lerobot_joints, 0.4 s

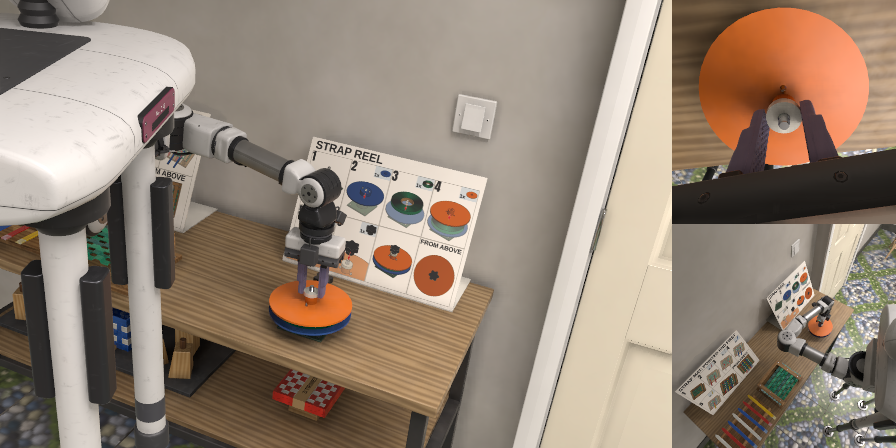R joints 5 93 95 116 90 84 74, 446 -393 85, 0 -1 -100, -25 -97 1, 31. Torso joints 649. Base. Camera -842 -458 872, 90 2 -44, 7 -99 9
{"j1.pos": 4.7, "j2.pos": 93.2, "j3.pos": 95.2, "j4.pos": 115.8, "j5.pos": 89.7, "j6.pos": 83.7, "j7.pos": 74.0, "grip.pos": 28, "t1.pos": 648.6, "forward.pos": 0.0, "left.pos": 0.0, "turn_left.pos": 0.0}

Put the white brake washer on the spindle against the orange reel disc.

{"j1.pos": 4.6, "j2.pos": 92.9, "j3.pos": 95.8, "j4.pos": 115.9, "j5.pos": 90.4, "j6.pos": 83.0, "j7.pos": 85.2, "grip.pos": 16, "t1.pos": 648.5, "forward.pos": 0.0, "left.pos": 0.0, "turn_left.pos": 0.0}
